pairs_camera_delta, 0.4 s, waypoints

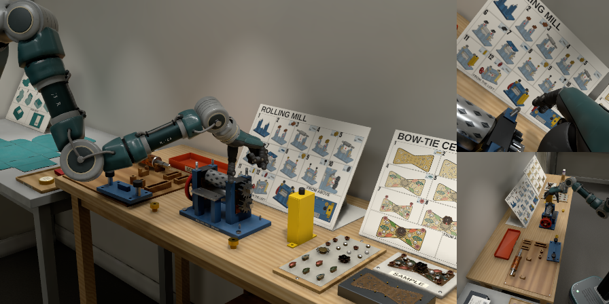R 49 53 1505, 12 93 36, 73 -33 60, 96, tips 15 -12 123, 23 106 124, 6 103 125, -10 41 66, -22 39 60. Base. Camera 648, 0 -96 -29

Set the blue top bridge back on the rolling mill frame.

position x=-3 y=-13 z=-2 grip=-12 thumb thumb_x=+0 thumb_y=+10 thumb_z=+1 index index_x=+1 index_y=-10 index_z=+1 middle middle_x=+0 middle_y=-8 middle_z=+0 ring ring_x=+0 ring_y=+0 ring_z=+0 little little_x=+0 little_y=+0 little_z=+0 | base forward=+0 left=+0 turn_left=+0.0
